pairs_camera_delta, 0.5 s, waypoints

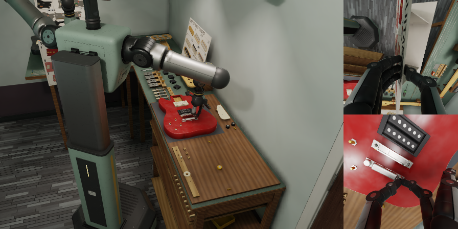R 151 4 1773, -2 81 59, 63 -45 64, 0, tips 0 -8 144, 23 95 135, 0 7 146, -23 100 131. L -616 -477 1867, -5 77 64, -42 -60 68, 0, tips 0 9 144, 23 -6 146, 0 -6 146, -23 -6 146. Base. Camera 1122, 2 -81 -59

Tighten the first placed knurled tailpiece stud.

R: position x=+0 y=+2 z=+1 rotation rx=-0.4 ry=+25.4 rz=+18.1 thumb thumb_x=+0 thumb_y=+1 thumb_z=+0 index index_x=+0 index_y=+5 index_z=-4 middle middle_x=+0 middle_y=-3 middle_z=-1 ring ring_x=+0 ring_y=+0 ring_z=+0 | L: position x=+0 y=-1 z=+0 rotation rx=+0.1 ry=+0.0 rz=+0.0 thumb thumb_x=+0 thumb_y=-22 thumb_z=-13 index index_x=+0 index_y=+15 index_z=-8 middle middle_x=+0 middle_y=+15 middle_z=-8 ring ring_x=+0 ring_y=+14 ring_z=-7 | base forward=+0 left=+0 turn_left=+0.0
